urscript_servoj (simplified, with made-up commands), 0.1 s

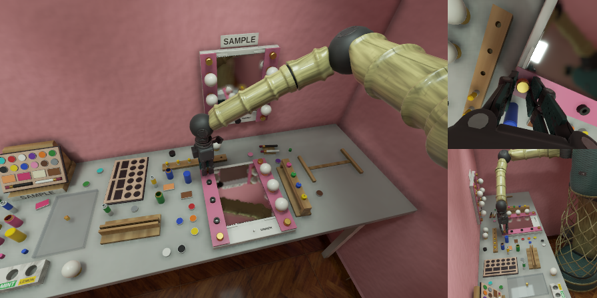R joints 81 58 66 99 80 60 166, 686 -383 855, -1 1 -100, -85 53 1, 27. Torso joints 845. Camera 284 7 1541, 43 -55 -72, -79 -61 0
servoj([1.4167, 1.0167, 1.1577, 1.7238, 1.3946, 1.0506, 2.9047])
rq_move(193)
set_torso([0.845])

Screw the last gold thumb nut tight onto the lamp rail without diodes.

servoj([1.4173, 1.0167, 1.1573, 1.7233, 1.3965, 1.0514, 2.8989])
rq_move(176)
